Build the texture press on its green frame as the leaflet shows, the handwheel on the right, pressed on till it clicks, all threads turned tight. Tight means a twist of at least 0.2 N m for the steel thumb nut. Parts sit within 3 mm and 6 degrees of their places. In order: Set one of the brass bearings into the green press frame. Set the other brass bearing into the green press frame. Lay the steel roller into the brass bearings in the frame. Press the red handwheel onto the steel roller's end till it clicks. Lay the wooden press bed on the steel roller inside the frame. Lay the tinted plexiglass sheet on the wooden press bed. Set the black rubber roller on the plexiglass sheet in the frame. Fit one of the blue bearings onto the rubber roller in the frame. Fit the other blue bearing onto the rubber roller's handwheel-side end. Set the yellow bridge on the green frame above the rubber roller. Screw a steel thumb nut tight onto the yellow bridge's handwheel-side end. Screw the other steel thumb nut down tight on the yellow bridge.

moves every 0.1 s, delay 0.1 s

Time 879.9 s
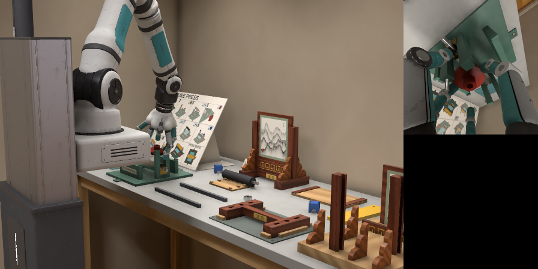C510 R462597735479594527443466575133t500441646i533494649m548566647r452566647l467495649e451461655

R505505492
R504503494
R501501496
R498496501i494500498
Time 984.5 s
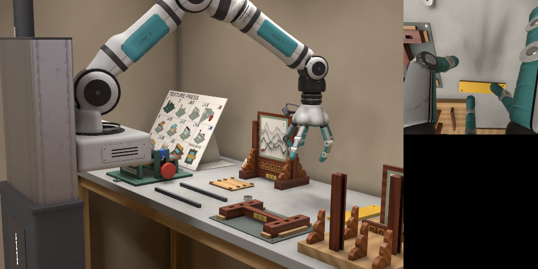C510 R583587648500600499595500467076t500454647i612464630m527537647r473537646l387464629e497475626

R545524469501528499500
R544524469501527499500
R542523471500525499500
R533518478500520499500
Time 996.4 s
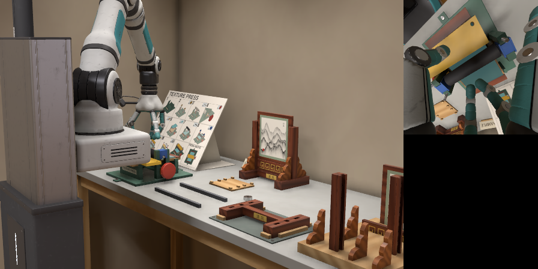C510 R455588746499600497579503561048t500436647i613463629m509512647r491513647l388464630e443466665

Rt500505500m496495500r504495500
Rt500505499m496495500r504495499
Rt500505499m495494501r505494501
Rt500505500
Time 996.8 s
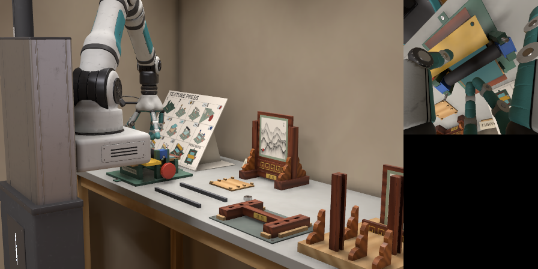C510 R455588746499600497579503561036t500443647i613463629m507507648r493508648l388464630e443466665

Rt500505500
Rt500504501
Rt500504500
Rt500504500r505498499
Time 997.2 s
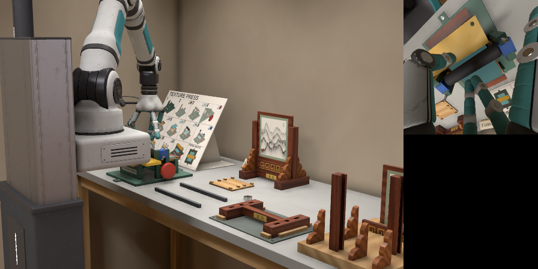C510 R455588746499600497579503561028t500449646i613463629m506504650r494504650l388464630e443466665

Rt500505500
Rt500505500
Rt500505500
Rt500505500
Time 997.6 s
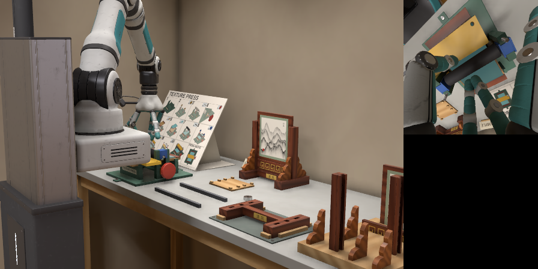C510 R455588746499600497579503561024t500454647i613463629m506504650r494504650l388464630e443466665

Rt500505500r504499499
Rt500505500m496499499
Rt500505500
Rt500505500
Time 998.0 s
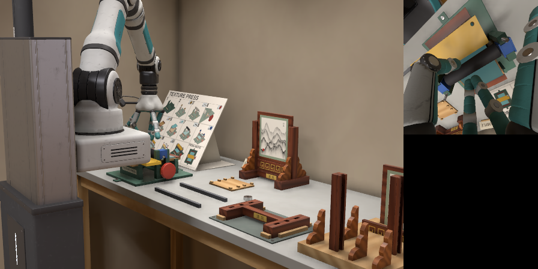C510 R455588746499600497579503561020t500461647i613463629m507503650r494503650l388464630e443466665

Rt500505500r503499499
Rt500505500
Rt500494500i505499495m501507502r498507502l499500498
Rt500486500m502508502
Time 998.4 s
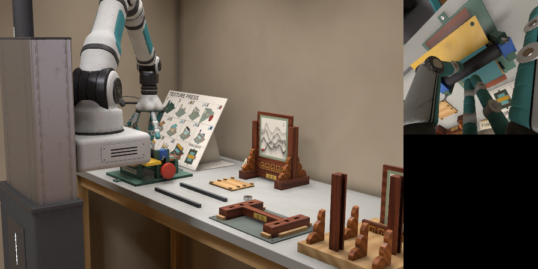C510 R455588746499600497579503561015t500467647i613463629m507503650r494503650l388464630e443466665

Rr498507503l500500499
Rm502507503r498507503
Rr498507502
Rm503507502r497506502
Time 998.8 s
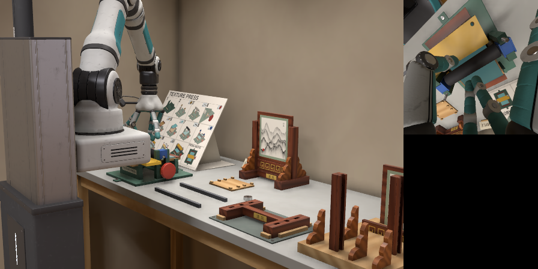C510 R455588746499600497579503561030t500454647i617462625m507507651r492509652l389464630e443466665

Rm503506502r496506502
Rm504506501
Rm504506501r496506502
Rm504506501r496506502
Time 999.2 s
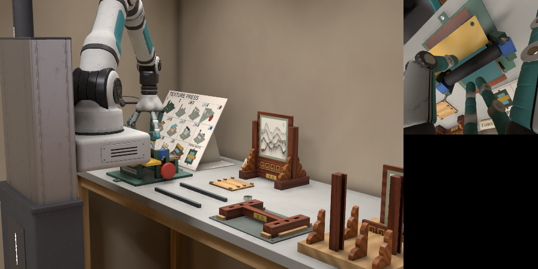C510 R455588746499600497579503561038t500453647i617462624m510514654r490513654l389464630e443466665

Rm504506501r496506502
Rm504506500r496506501
Rm504506500r496506501
Rm504506500r496506501
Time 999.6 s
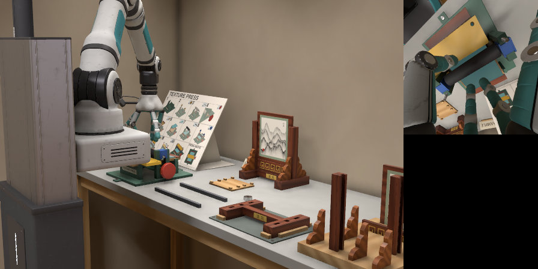C510 R455588746499600497579503561048t500453647i617462624m515521654r487519655l389464630e443466665

Rm504506500
Rm504506499
Rm504506499r495506501
Rm505506499
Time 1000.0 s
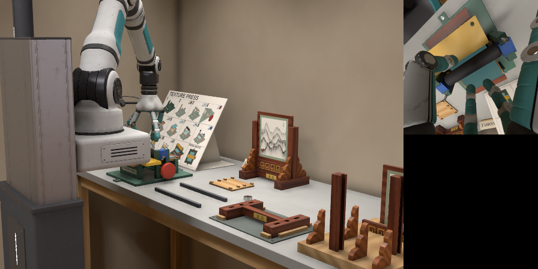C510 R455588746499600497579503561054t500453647i617462624m519527654r486519656l389464630e443466665

Rm505505499
Rm504505498r496506501
Rm504506498r496506501
Rm504506498
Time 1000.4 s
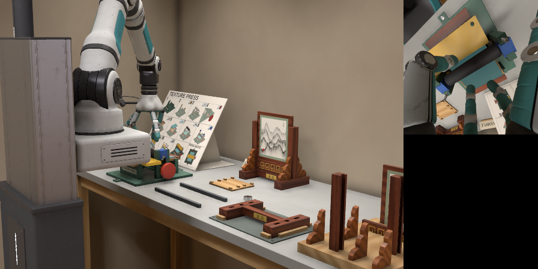C510 R455588746499600497579503561060t500453647i617462624m524533652r485520656l389464630e443466665

Rm504506498r496506501
Rm504505498r496506501
Rm502502498r496506501
Rm500500498r495506501
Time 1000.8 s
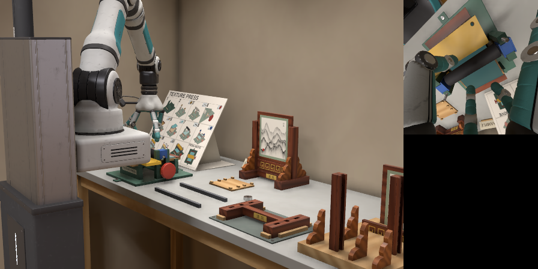C510 R455588746499600497579503561066t500453647i617462624m529540650r484522656l389464630e443466665

Rm498498498
Rm498498498r495506501
Rr496506501
Rr496506501
Rr496506501
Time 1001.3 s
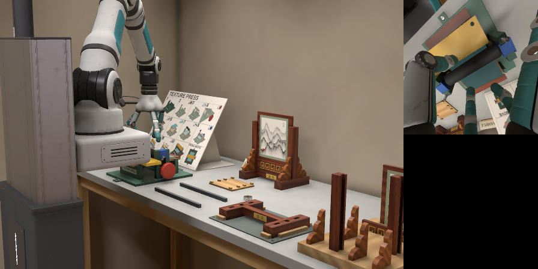C510 R455588746499600497579503561069t500453647i617462624m527538647r481526657l389464630e443466665

Rr496506500
Rr496506500
Rr496506500
R496501493
R490504483501501500500
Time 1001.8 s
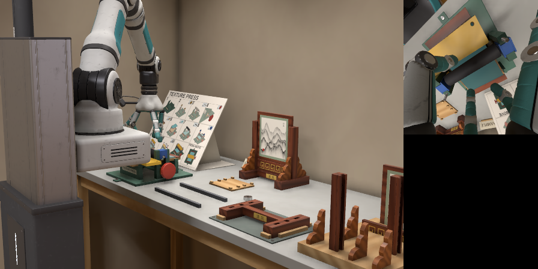C510 R455588745499600497579503561072t500453647i617462624m527538647r478531658l389464630e443466665

R484507473502502499500r495506500
R481508467502502499500
R480510467501502499500
R481513470501502500500r496506500
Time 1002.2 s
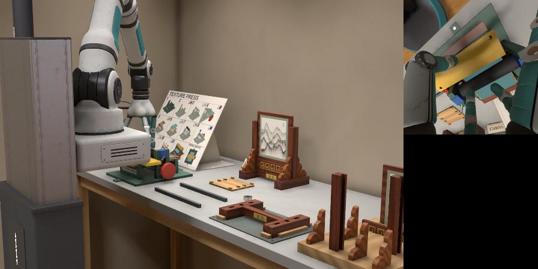C510 R448592734500600499581501559073t500453647i617462624m527538647r477532658l389464630e440462660

R484516476501502500500r496506500
R489517484
R494515492r496506500
R497512497r496506500
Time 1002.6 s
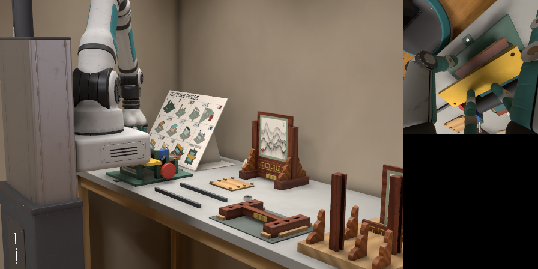C510 R442599726501600500582499557074t500453647i617462624m527538647r476533658l389464630e437460658

R499509497r496506500
Rr497507500
hold
Rr497507500
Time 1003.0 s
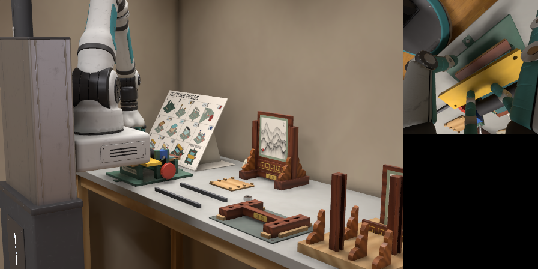C510 R441599726503600501582497557075t500453647i617462624m527538647r475534658l389464630e436460658

hold
R499507497
R495507496r497507500
R492507495r497507500
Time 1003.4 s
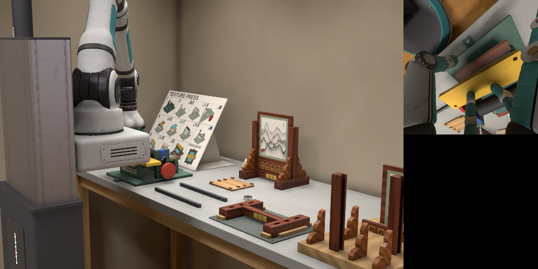C510 R441599726503600501582497557077t500453647i617462624m527538647r474537658l389464630e436460658

R490507495r496506500
R490507495r494505500
R490506495r491503499
R493505495r489501499
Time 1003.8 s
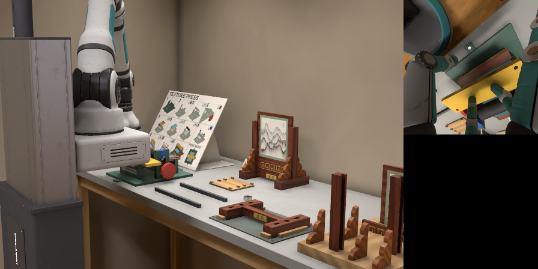C510 R437600725503600501582497557087t500453647i617462624m527538647r468550657l389464630e434460658

R496505495r487498499
Rr489496499
Rr490496499
Rr492497499
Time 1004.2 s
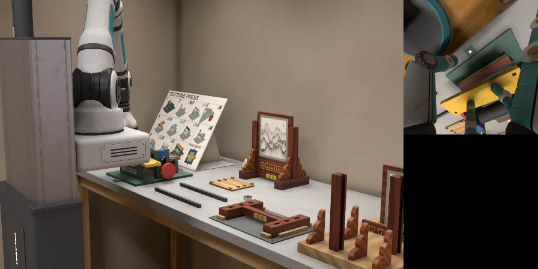C510 R435600725503600501582497558092t500453647i617462624m527538647r459555656l389464630e434460658

Rr492498499
R501503497m501500500r491499498
R505500500m502500500r491499498
R511495504r491499498
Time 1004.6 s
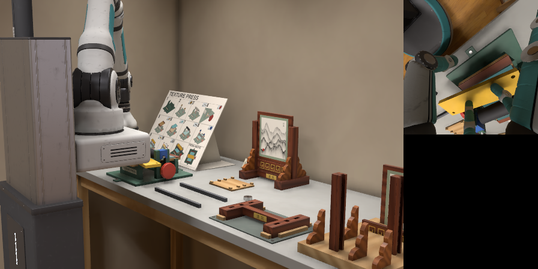C510 R435600724502600501582498558093t500453647i617462624m527538646r455554655l389464630e434460658

R516493509r491501498
R520494513m499500500r492503498
R515497509m499500500
hold
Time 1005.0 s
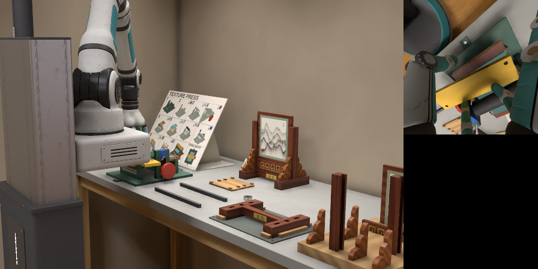C510 R442598729500600500582500557094t500453647i617462624m528538646r447547654l389464630e437461659

R502499500r494505498
Rr492504497
Rr496507498
Rr506513499
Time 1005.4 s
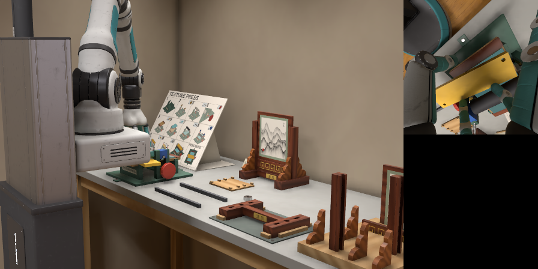C510 R442598729500600500582500557093t500453647i617462624m528538646r447543654l389464630e437461659

Rr506513499
Rr506513499
R500499499r506513498
Rr506513497
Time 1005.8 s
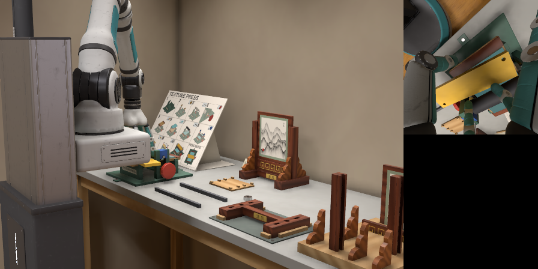C510 R443598729500600500582500557094t500453647i617462624m528538646r455554654l389464630e437461659

Rr506512497
Rr506512496
Rr505512496
Rr505511496
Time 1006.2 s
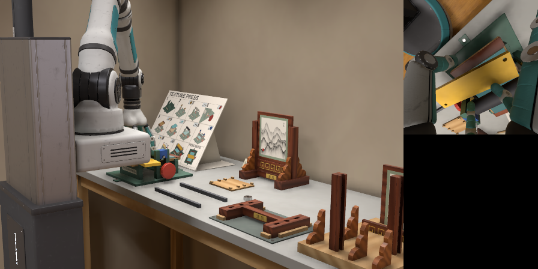C510 R442598729500600499583500556094t500453647i617462624m528538646r459558652l389464630e437461659

Rr506506498
Rr508500499
Rr509493500
Rr509485501
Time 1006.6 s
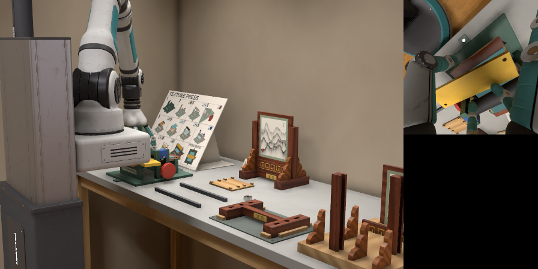C510 R442598729500600500583500556092t500453647i617462624m528538646r464557650l389464630e437461659

Rr505482500
Rr501489499
hold
Rr500499498
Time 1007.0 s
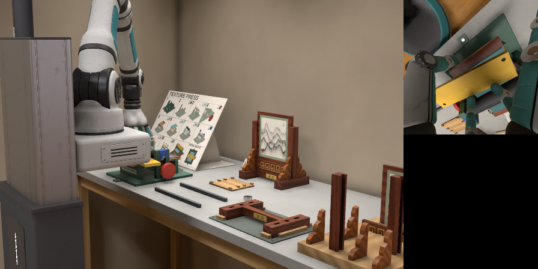C510 R442598729500600500582500557081t500453647i617462624m528538646r470541650l389464630e437461659

Rr501499498
Rr501498498
Rr502498498
R499500496499502499500
R499501492497505498500
R499502491496506498500
R499504493497505498500
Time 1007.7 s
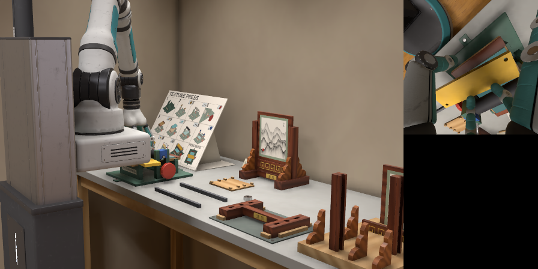C510 R442599728501600498584500554078t500453647i617462624m528538646r473538647l389464630e437461659

R499505495
R499505497499501499500
hold
hold
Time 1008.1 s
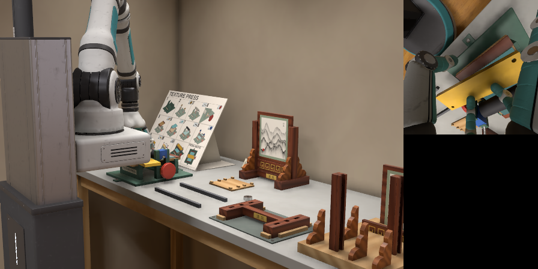C510 R442601726503600495586500550078t500453647i617462624m528538646r473538647l389464630e436462661

R496501497500497501500m500501501
R491501495500495501500m500501502
R488501494499494500500m501500502
R488501495499494500500m503498502
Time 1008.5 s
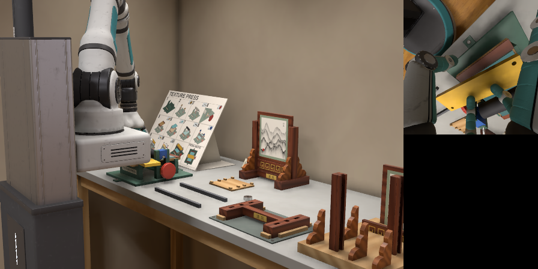C510 R440601726503600496585499553078t500453647i617462624m526540647r473538647l389464630e436462660

R489502495499494500500m505495501
R490502495499494501500m506492500
R493502496m507490499
R497502497m506491498
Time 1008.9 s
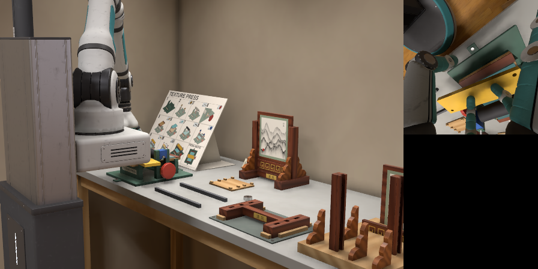C510 R436601724504600496580499560078t500453647i617462624m528538647r473538647l389464630e433461659

Rm502496498
Rm498503499
R501500499m493510500
R505495501500500501500m495512502
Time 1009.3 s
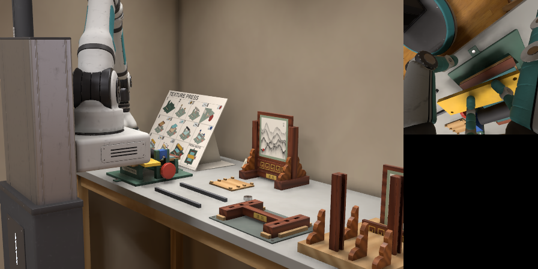C510 R435601724504600495580500561076t500453647i617462624m532532645r473538647l389464630e433461660

R511490504502500502500m495513502
R518491507503500502500m499505502
R520495508504500502500m501497500
R513499505503500502500m502494500
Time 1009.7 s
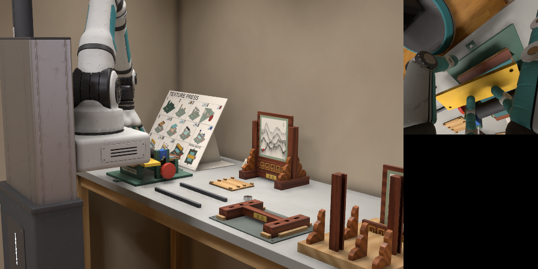C510 R439598726502600498579500561081t500453647i617462624m525545647r473538647l389464630e436461658

R505499501m502494499
hold
hold
R501489500502498498500
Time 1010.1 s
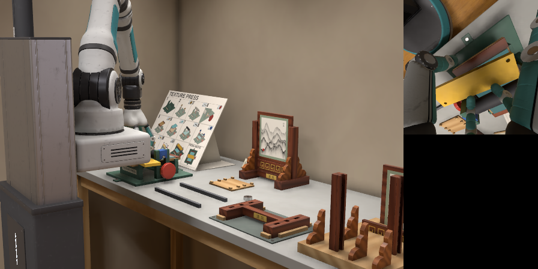C510 R443598727500600500579500561078t500453647i617462624m528539647r473538647l389464630e438461658

R505479501505496495500
R514481505506495493500
R522489508506495493500
R524495510505496494500
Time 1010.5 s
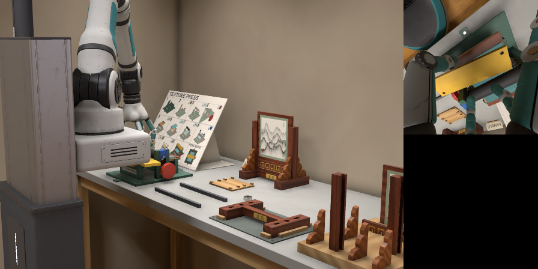C510 R446592729506600506576492564078t500453647i617462624m528538646r473538647l389464630e437458653

R521497508504497495500
R512498504502498497500
hold
hold
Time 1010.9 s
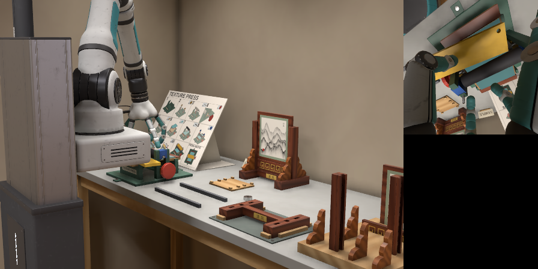C510 R454591733512599511572483567078t500453647i617462624m528538646r473538647l389464630e439458653

hold
Rt500476500i498500502m510513501r490513501l510503508
Rt500482501i487504512l513504510
Rt500485501i487504512m510514500r490513500l513504509
